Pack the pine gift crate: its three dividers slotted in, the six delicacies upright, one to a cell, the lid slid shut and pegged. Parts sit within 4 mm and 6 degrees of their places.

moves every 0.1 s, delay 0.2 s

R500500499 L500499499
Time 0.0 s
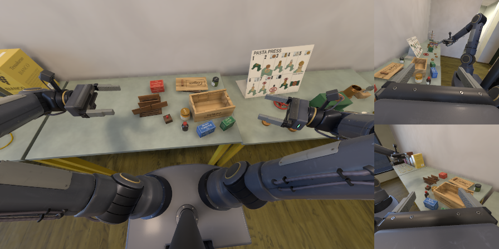C560 R570592327415521549551506586110e573529261 L435581325599510513514492401110e404535255

hold
B501499499
R500499499 B501498497
B502497496
B502497495
B503496493
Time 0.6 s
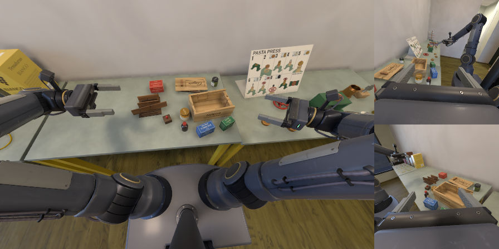C560 R570592327415521549551506586110e573529261 L435580325599510513514492401110e404535255

L500500499 B504496492
B504495491
B504494490
B505493489
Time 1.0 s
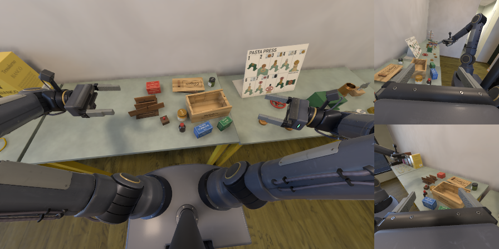C560 R570592327415521549551506586110e573529261 L435581325599510513514492401110e404535254

B506493489
B506492488
B506492487
B506492486
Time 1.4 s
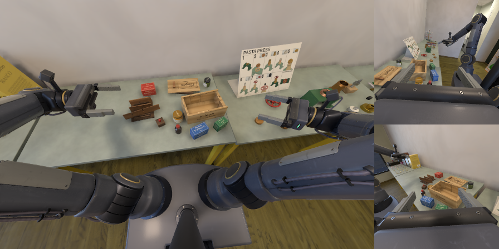C560 R570592327415521549551506586110e573529261 L435581325599510513514492401110e404535254

B506492486
B506492486
B507492486
B507491486
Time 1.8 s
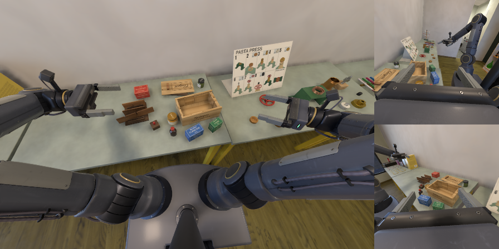C560 R570592327415521549551506586110e573529261 L435581325599510513514492401110e404535254

B506491487
B506492487
B506492486
B506493487
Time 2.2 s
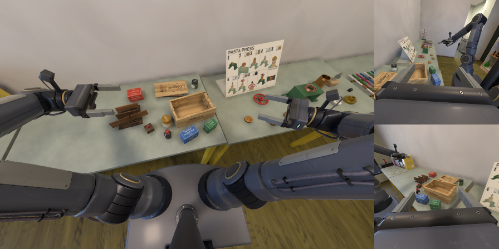C560 R570592327415521549551506586110e572529261 L435581325599510513514492401110e404535254

B506493488
B505493489
B504493490
B504494491
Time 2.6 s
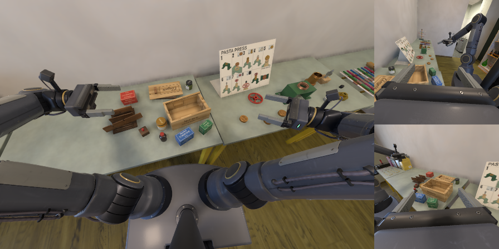C560 R570592327415522549551506586110e573529261 L435581325599510513514492401110e404535255

B504495492
B504496492
B503497494
B502498496
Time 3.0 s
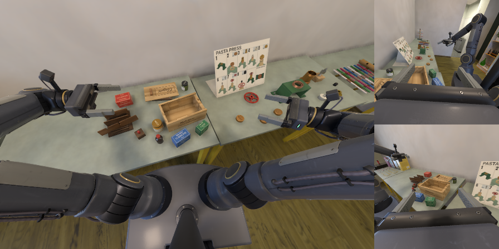C560 R570592327415521549551506586110e573529261 L435581325599510513514492401110e404535254

B501498497
hold
hold
hold
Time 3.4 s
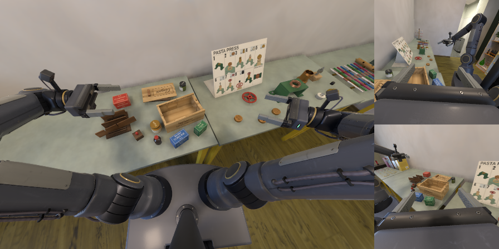C560 R570592327415521549551506586110e573529261 L435581325599510513514492401110e404535255

hold
hold
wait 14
B500500498
B500500495
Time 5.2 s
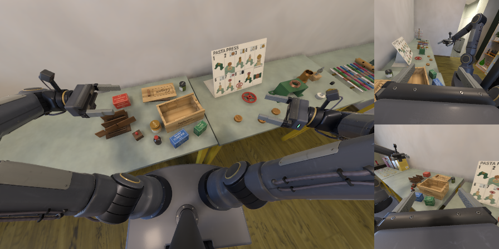C560 R570592327415521549551506586110e573529261 L435581325599510513514492401110e404535255

B500500494
hold
hold
hold
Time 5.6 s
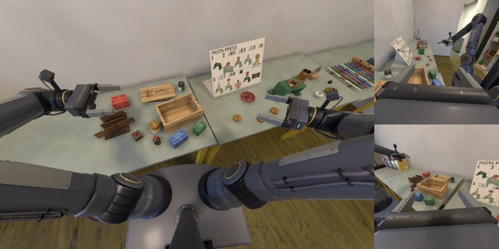C560 R570592327415521549551506586110e573529261 L435581325599510513514492401110e404535255

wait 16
L500500501
L501500504501498500500
L502500507503497501500
L503500511504495501500
L504500516504494501500
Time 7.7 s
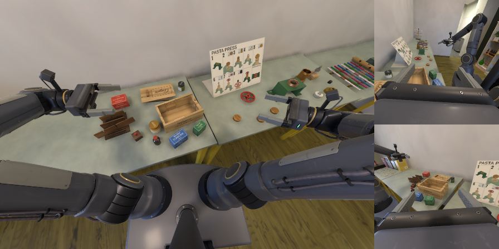C560 R570592327415521549551506586110e573529261 L436581326598510514515493401110e404536255

L505500521505492501500
L504500524506491502500e496502500
L504500526507490502500e495503499
L503499529507488502500e496502500
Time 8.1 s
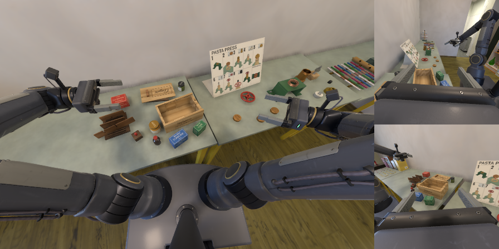C560 R570592327415521549551506586110e573529261 L437581334596510526526501403110e403536256

L503498533507486503500e497502500
L501498535507485503500e497502501
L500498535507484503500e497502501
L498497537506483504500e496502501
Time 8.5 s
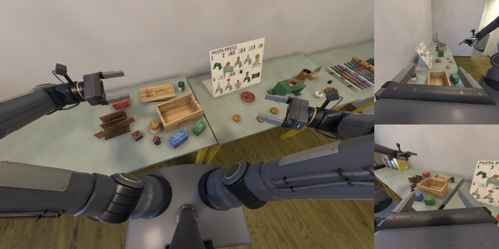C560 R570592327415521549551506586110e573529261 L439581346591511541540510409110e402537256

L496498536505482504500e496503500
L494498535504481504500e496503500
L492499533502480504500e496503500
L489501531501480505500e496503501
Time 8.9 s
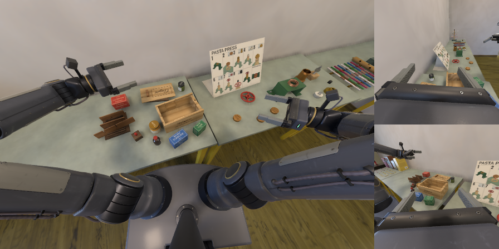C560 R570592327415521549551506586110e573529261 L438580362577510562560521422110e400538257

L488504527499480506500e495503501
L487507523496480506500e494504501
L487511518494481505500e493505501
L487517514492483505500e490508504
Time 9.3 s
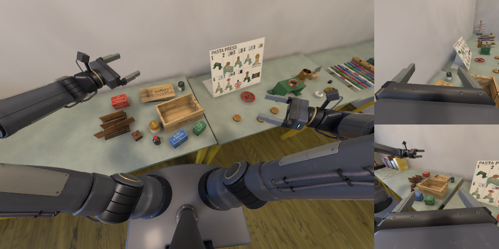C560 R570592327415521549551506586110e573529261 L434581376555514582578527443110e397540257

L488524509489485505500e485512507
L488531504486487505500e480518509
L488538501484490505500e477523512
L486540497483492506500e475527513
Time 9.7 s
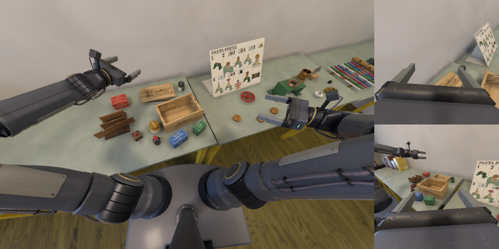C560 R570592327415521549551506586110e573529261 L428589383531528591588527461110e392544259

L482534493484494508500e476528509
L476528489484496510500e478528505
L472524484483498511500e479528502
L472519479483500510500e481527499
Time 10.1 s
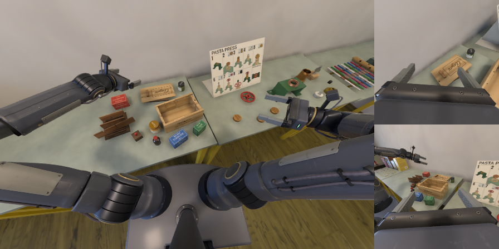C560 R570592327415521549551506586110e573529261 L422605382517552584590527466110e382555263

L474517475484503508500e483526497
L477515472483505507500e484525496
L480512470483506505500e486524496
L483510469485508503500e488524495
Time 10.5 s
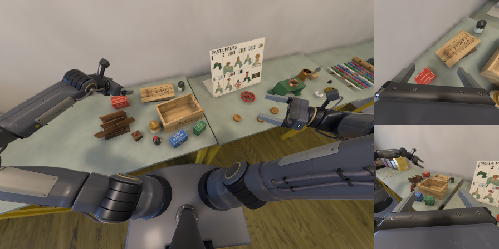C560 R570592327415521549551506586110e573529261 L409615372508575566585530456110e372570262

L484508467485509502500e489523494
L487506467486510501500e491521494
L489504467488511500500e492520494
L490503469489511499500e493519494
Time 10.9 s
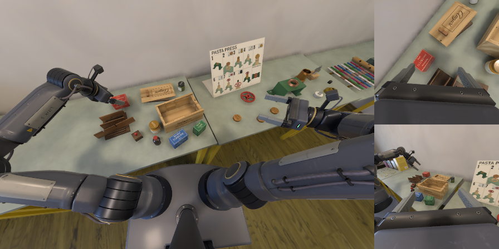C560 R570592327415521549551506586110e573529261 L403619361511587548578522442110e368577260

L491501470490510499500e494517495
L492500473492509498500e495516494
L494499476493509498500e496513494
L495499479494508498500e497511496
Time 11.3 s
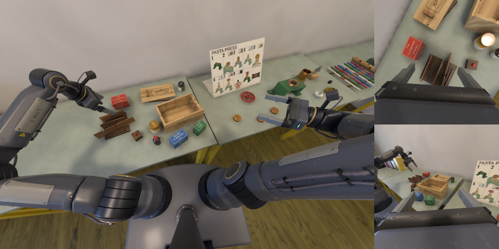C560 R570592327415522549551506586110e573529261 L398620347518593531568511427110e365586257

L496499483496506498500e498508497
L497499487497505499500e498507496
L498499491498504499500
L500499495
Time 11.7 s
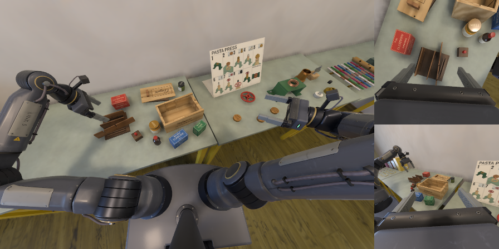C560 R570592327415522549551506586110e573529261 L396620338525595520558502419110e363592255

hold
hold
hold
hold
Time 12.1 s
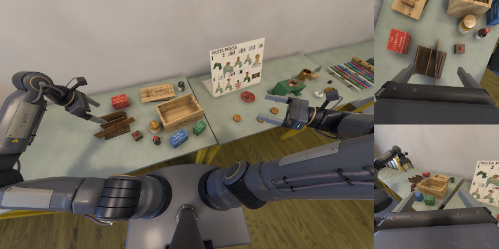C560 R570592327415522549551506586110e573529261 L395620336527595518556500417110e363592254

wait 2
L501499498
hold
L500499499
hold
L500501499500500500460
L501507499500500500460
L501517499500500500460
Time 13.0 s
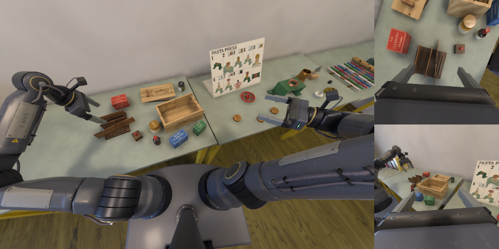C560 R570592327415522549551506586110e573529261 L395620336527595518556500417110e363592254

L500529499
L499536500500500501460
L500532499500500501460e498518499
L501519499500500500460
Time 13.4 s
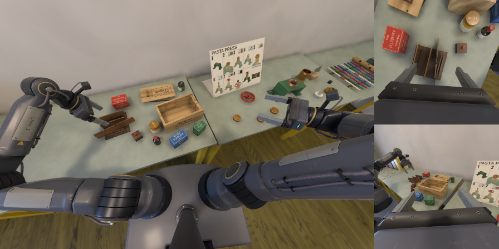C560 R570592327415522549551506586110e573529261 L395629336527595518556500417086e362598253

L500509499500500500460
L500502499
hold
hold
